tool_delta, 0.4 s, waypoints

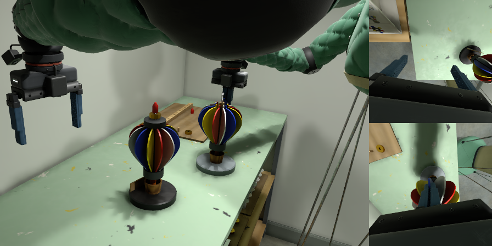R 166 333 1075, 0 100 0, 90 0 -43, 3. L -252 256 601, 1 100 0, 61 0 80, 110. Base. Camera 547, 2 35 93, 100 -6 0

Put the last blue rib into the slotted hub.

R500500511500500500497 L500500500 B500500500
